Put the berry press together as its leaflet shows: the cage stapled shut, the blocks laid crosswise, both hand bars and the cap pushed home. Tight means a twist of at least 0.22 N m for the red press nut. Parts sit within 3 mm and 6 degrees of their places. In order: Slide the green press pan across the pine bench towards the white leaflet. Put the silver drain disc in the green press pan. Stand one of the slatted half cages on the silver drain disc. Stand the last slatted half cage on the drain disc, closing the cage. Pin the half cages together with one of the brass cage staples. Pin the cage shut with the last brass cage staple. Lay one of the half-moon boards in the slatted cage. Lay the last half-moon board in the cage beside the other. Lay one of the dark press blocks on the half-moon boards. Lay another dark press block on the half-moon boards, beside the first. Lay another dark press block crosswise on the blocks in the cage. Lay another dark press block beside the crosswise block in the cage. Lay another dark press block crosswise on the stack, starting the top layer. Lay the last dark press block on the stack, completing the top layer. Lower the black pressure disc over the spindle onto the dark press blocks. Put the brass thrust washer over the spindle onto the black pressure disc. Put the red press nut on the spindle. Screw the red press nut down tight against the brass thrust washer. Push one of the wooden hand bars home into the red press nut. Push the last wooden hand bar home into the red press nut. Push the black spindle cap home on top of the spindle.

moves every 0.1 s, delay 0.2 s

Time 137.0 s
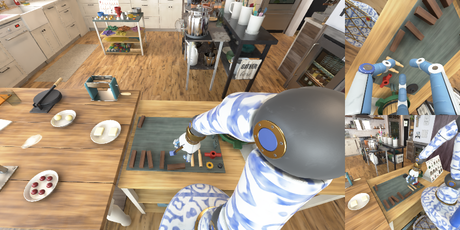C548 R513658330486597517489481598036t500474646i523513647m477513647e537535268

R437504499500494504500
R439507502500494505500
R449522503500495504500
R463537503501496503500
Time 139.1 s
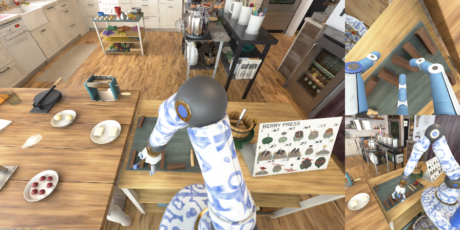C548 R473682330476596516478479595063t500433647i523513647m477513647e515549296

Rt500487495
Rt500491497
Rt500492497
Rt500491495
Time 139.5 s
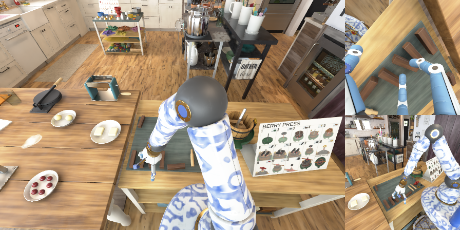C548 R473682330476596516478479595082t500405637i523513647m477513647e515549296

Rt500507506
Rt500502503
Rt500491493
Rt500483486
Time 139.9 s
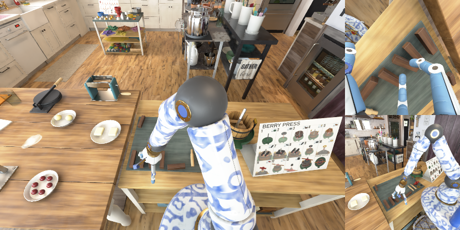C548 R473682330476596516478479595087t500398635i523513647m477513647e515549296

Rt500485487
Rt500492492
Rt500497497
hold
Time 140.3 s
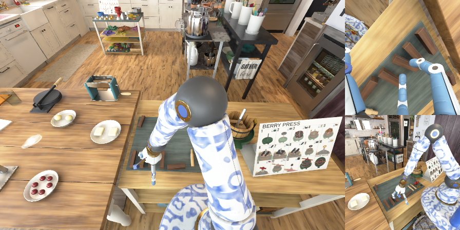C548 R473682330476596516478479595095t500386625i523513647m477513647e515549296

hold
Rt500501501
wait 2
R501506500
R501513500499500500500t500499499
R501521501
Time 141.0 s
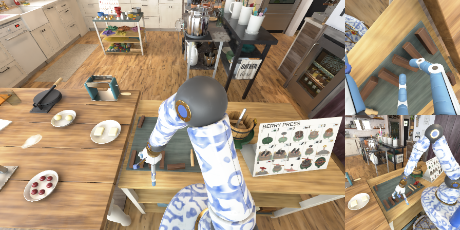C548 R473682330476596516478479595096t500384623i523513647m477513647e515549296

R501525501499500500500
R501521500t500501501
R501514500t500501501
R500507500
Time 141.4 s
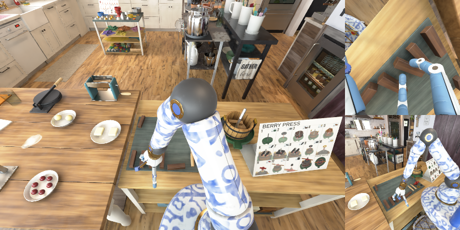C548 R473690330476596514478480596097t500383622i523513647m477513647e512554303

R500502500t500499500
hold
hold
Rt500501501i492496500m508495500
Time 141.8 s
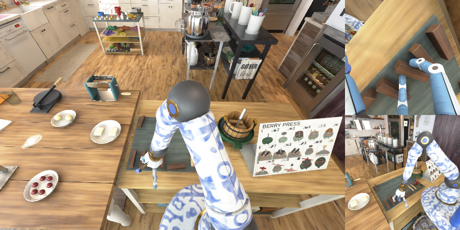C548 R473694330476596514478480596097t500383623i523513647m477513647e510557305

Rt500501501
hold
Rt500499499i493496498m507497498
Ri490495497m510496497
Ri487494495m513495495
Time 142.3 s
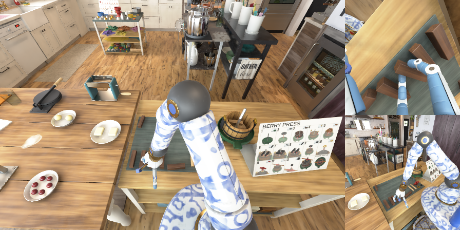C548 R473694330476596514478480596090t500384624i519510648m481510648e510557305

Rt500501501i484495494m515495494
Ri481497492m517496492
Ri479499491m518498492
hold
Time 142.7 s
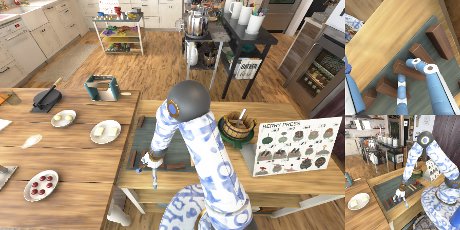C548 R473694330476596514478480596087t500383623i518507648m482507648e510557305

hold
R500491500
R501482500
R506474502500501500500
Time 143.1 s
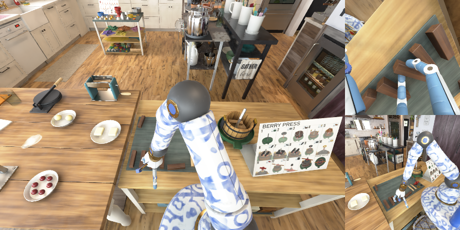C548 R473694330476596514478480596086t500384624i517507647m482508647e510557305

R514470506500502500500
R528475512500503500500
R542483517500504500500
R547487519500504500500
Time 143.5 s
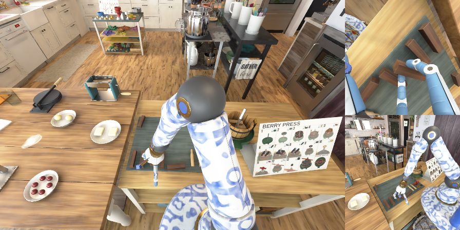C548 R476684331476596515479480596087t500384624i517508647m482508648e517550299

R548487519499504500500
R548487519499504499500
R548487519500505499500
R547487519500505500500
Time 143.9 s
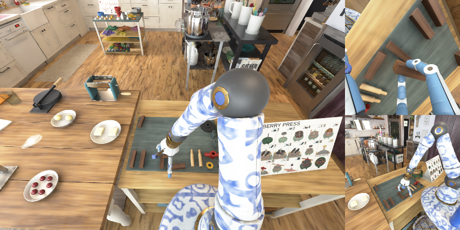C548 R496677339477596516485480597087t500384624i517508647m482508648e535545298

R548487519500505500500
R548487519500505499500
R548486519500505499500
R548486519501504500500
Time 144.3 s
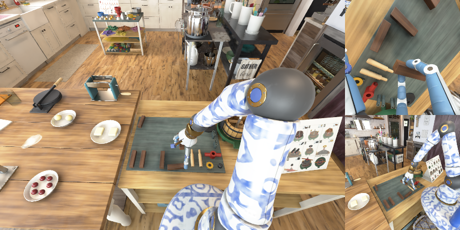C548 R517671347478596517492481598087t500384624i517508647m482508648e549544294

R548487519501504500500
R547487519500505499500
R547487519500505499500
R547487519500505500500
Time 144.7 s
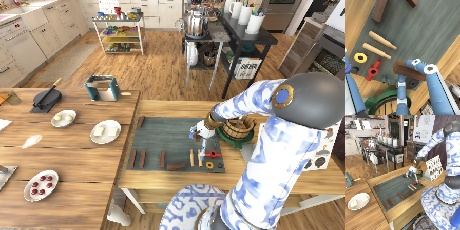C548 R538665355479596519499480598087t500384624i517508647m482508648e559544290

R547487518500505500500
R547487518501505499500
R547487519501505499500
R547487519500504500500
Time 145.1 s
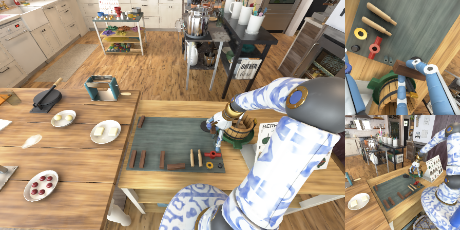C548 R559659363481596520506481598087t500384624i517508647m482508648e566546290

R548487519500504500500
R547492519501505500500
R544499517501505499500
R529511512501503499500
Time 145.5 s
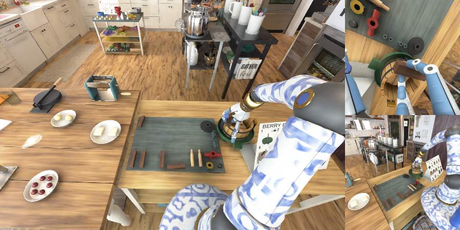C548 R581653372482596521512481597087t500384624i517508647m482508648e573550292

R513521505
R504520501
R500514500
R499508500
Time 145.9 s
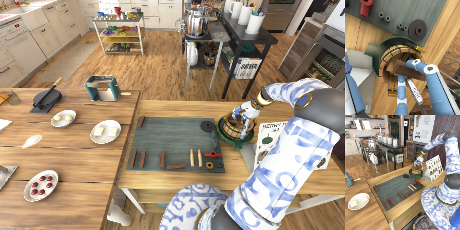C548 R594657377483596523517480597087t500384624i517508647m482508648e580557297

R499504500
hold
hold
hold
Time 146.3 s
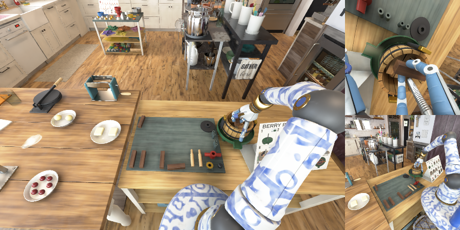C548 R594662377484596523517480596087t500384624i517508647m482508648e581558298

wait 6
R500502503500504500500
R499506506500507501500
R499517505500505500500
R500526503500503500500
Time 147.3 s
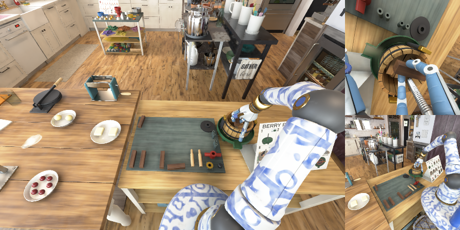C548 R594662378484596524519480596087t500384624i517508647m482508648e580558299

R500526501
R500521500
R500512499
hold
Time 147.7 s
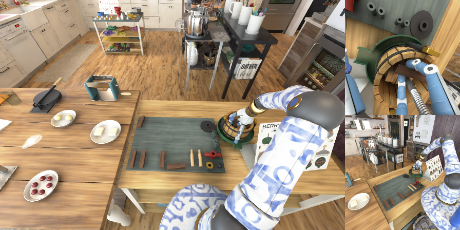C548 R594672379485596524525480595087t500384624i517508647m482508648e582563303

hold
hold
hold
Rt500499498i504502500m494504500
Ri507504500m490506500
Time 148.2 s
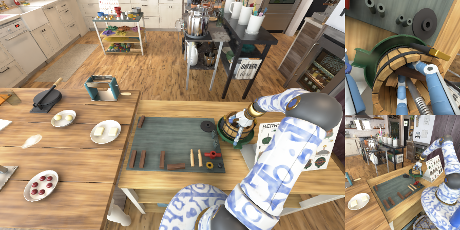C548 R594675379485596524525480595087t500384624i517508647m482508648e583564304

Rt500498498i510506500m491505499
Ri506504500m494504499
Ri503501500m501500500
Rt500500501i498498501m504498501
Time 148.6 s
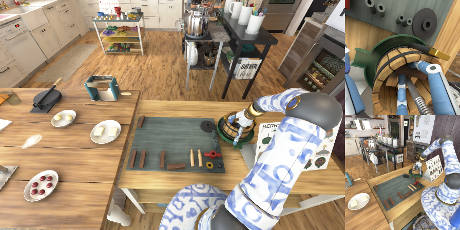C548 R594675379485596524525480595095t500386625i521511647m474512647e583564303

Rt500501501i495496501
Rt500501501i492494501
Rt500501501i496498500
Rt500500499i500501499m501501499
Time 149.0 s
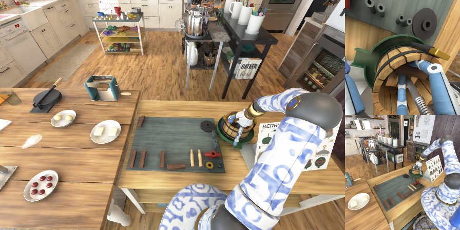C548 R594675379485596524525480595096t500383623i522511648m476512648e583564303

Rt500499499
Ri502502499
R500499500
R500496500i501501500
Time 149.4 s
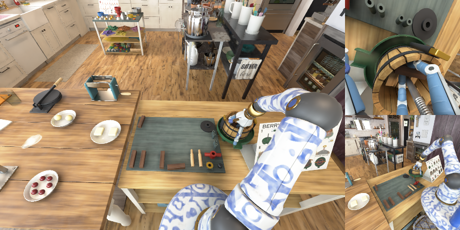C548 R594675379485596524525480595091t500385625i518510647m477512647e583564303

R500492500t500501501m500501500
R500484500
R500478500
R500478500
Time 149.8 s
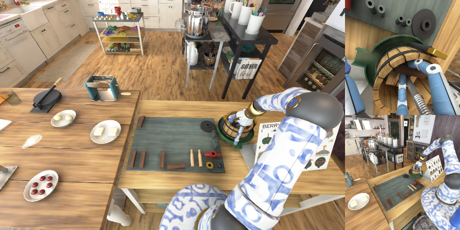C548 R594673379485596524524480595094t500382622i520511647m477513647e582563303

R500482500t500499499
R500487500
R500491500
R500494500t500501501
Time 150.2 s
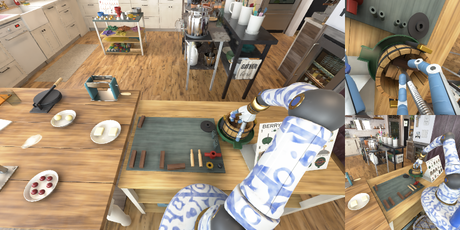C548 R594664379485596524525480595094t500383623i520511647m477513647e580559300

hold
R500499501
Rt500499500
hold
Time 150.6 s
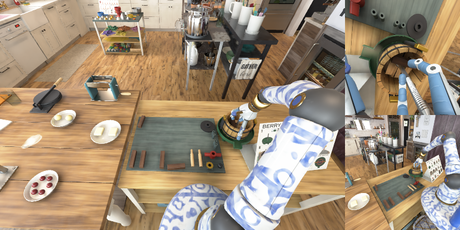C548 R594661379485596524525480595094t500383623i520511647m477513647e579558299

hold
R496489498t500501500
R490482495500500499500t500501500
R472491486499499497500t500498498
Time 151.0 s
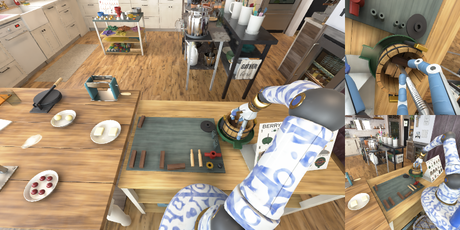C548 R594661379485596524525480595094t500383622i520511647m477513647e579558299

R454504479499498495500t500495495
R446510476499498494500t500495496
R446512474499498494500
R447513474499498495500
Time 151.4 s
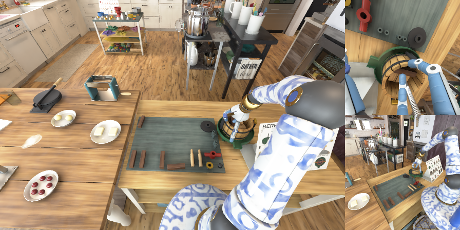C548 R579659372490597524522479595094t500384623i520511647m477513647e571551295

R446513475499498495500
R446513475499498494500
R446513474498498494500
R446512474498498495500
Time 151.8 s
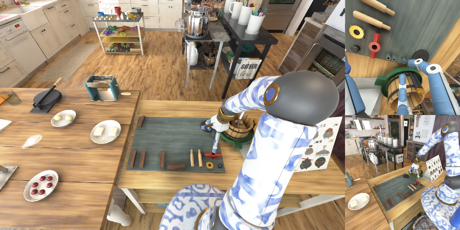C548 R556665361498597523517478596094t500383622i520511647m477513647e555544292

R446513475498498495500
R446513475499498494500
R445513474499498494500
R444513474498498495500
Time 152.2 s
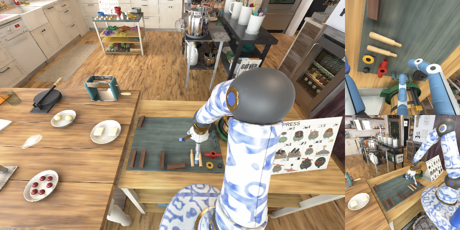C548 R532671350506598521512478597095t500383622i520511647m477513647e537542291

R445514474498498495500
R446514474499498494500
R447513474499498494500
R456510478499498496500
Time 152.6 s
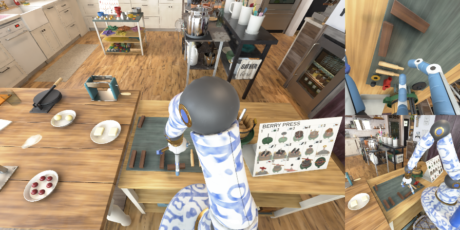C548 R508676339515597520508479598095t500383622i520511647m477513647e516544289

R467508484499499497500e481509497
R478506489499499498500e489507500
R486504493e492504499
R492501496
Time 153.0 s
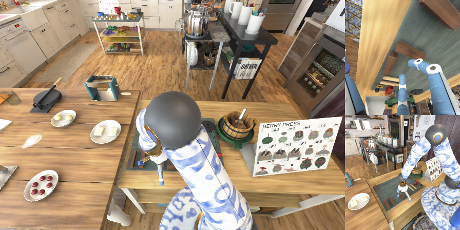C548 R491681330521596519504480598095t500383622i520511647m477513647e502549286

R496501498
R498501499
hold
hold
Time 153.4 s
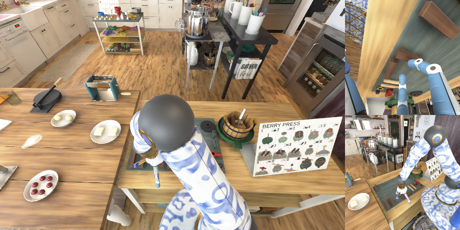C548 R488682329521596519504480598095t500383622i520511647m477513647e499551285

hold
Ri505503500m498501500
hold
Ri504503500
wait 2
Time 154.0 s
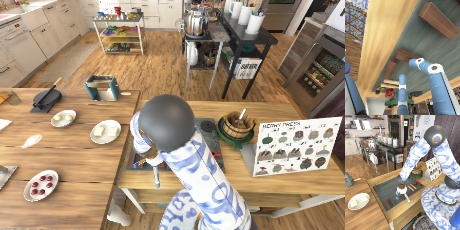C548 R488682329521596519504480598098t500383622i523513647m476514647e499551285

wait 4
R500505500500500499500
R501513500
R501521500
R501524500
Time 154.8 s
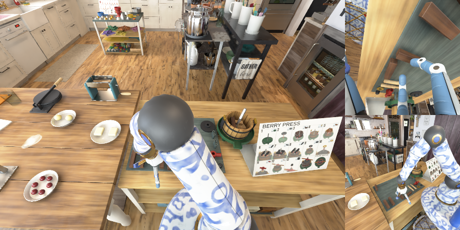C548 R488683329521596519504480598100t500383622i525514647m476514647e498551285

R500521500
R500514500
R500507500
hold
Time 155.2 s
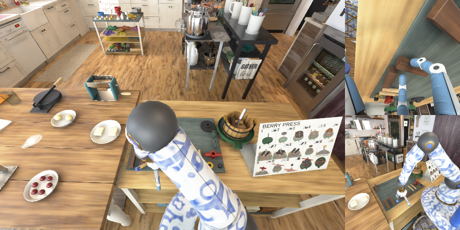C548 R488692329522596519504480598100t500383622i525514647m475514647e492558288

hold
hold
Ri490494500m510494500
hold
hold
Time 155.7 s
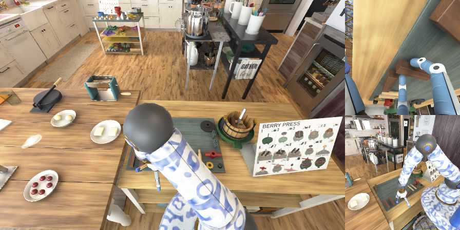C548 R488694329522596519504480598100t500383622i525514647m475514647e490559289

Ri494497499m506497499
Ri491496497m509496497
Ri488496496m512496495
Ri486496494m515496493
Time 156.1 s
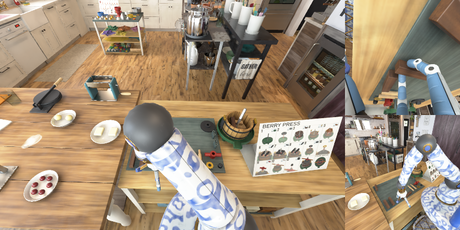C548 R488694329522596519504480598090t500383622i518510648m481510648e490559289

Ri484496493m517497492
Ri482497492m519498492
hold
hold
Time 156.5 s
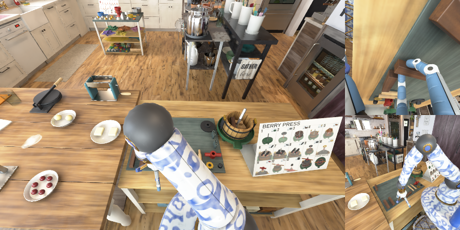C548 R488694329522596519504480598088t500383622i518508648m483508647e490559289

R500491500
R500479500
R501465501
R505456502500502500500
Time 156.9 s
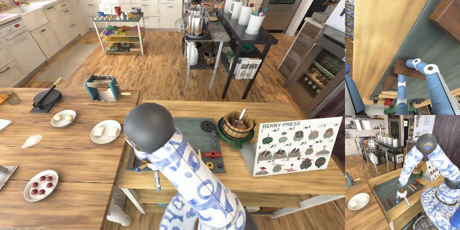C548 R488692329522596519503480598087t500383622i518508647m483508647e491558288

R520462508499507501500
R536472515499513501500
R545482520499517502500
R549488520499518502500
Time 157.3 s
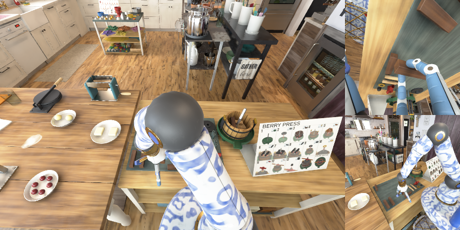C548 R492676330521596518508480598087t500383622i518508647m483508647e504547284

R550490520499518501500
R550490521499519501500
R550490521500519501500
R550490521500518500500
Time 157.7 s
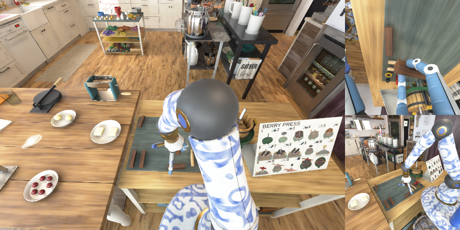C548 R513670338522597510534482592087t500383622i518508647m483508647e516543287

R550490521499518500500
R550490521499518499500
R550490521500518499500
R550490521500519499500
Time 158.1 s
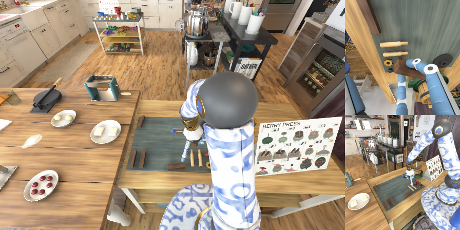C548 R535665347522597503559484579087t500383622i518508647m483508647e525544292

R550490521500518499500
R550490521500518498500
R550490520500518497500
R549491520500518497500
